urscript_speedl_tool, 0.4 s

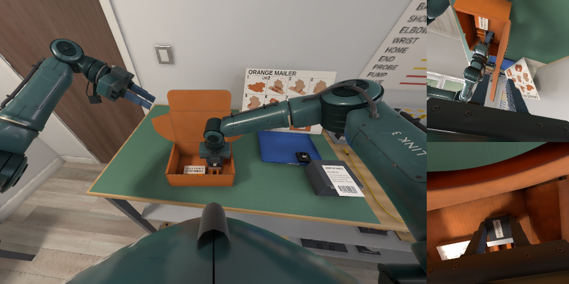R 6 485 363, 1 99 16, 100 -1 0, 39. L -208 233 419, 79 61 -1, 0 1 100, 32. Base. Head 0 45. Camera 1353, 0 71 71, 100 0 0

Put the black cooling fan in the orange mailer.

speedl(in_tool([0.000, 0.001, -0.002, 0.00, 0.00, 0.00]), a=5) # right
rq_move(129) # right
speedl(in_tool([0.000, 0.000, 0.000, 0.00, 0.00, 0.00]), a=5) # left
rq_move(181) # left
set_base([0.000, 0.000, 0.000])
set_head([0.00, 0.00])
